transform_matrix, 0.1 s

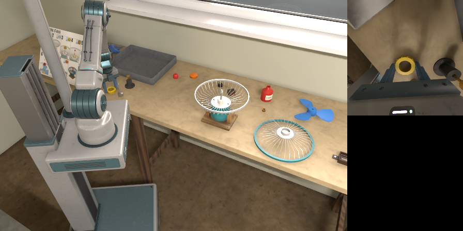R 32 500 789, -1 -1 -100, 84 54 -1, 53. Base. Camera 369 -856 1753, 1 75 -66, 100 -5 -5
matrix: -0.540 0.842 -0.008 0.032 0.842 0.540 -0.007 0.500 -0.002 -0.011 -1.000 0.789; gripper: 0.053
base: 0.000 0.000 0.000

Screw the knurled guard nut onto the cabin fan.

matrix: -0.538 0.843 -0.009 0.032 0.843 0.538 -0.006 0.499 0.000 -0.011 -1.000 0.821; gripper: 0.043
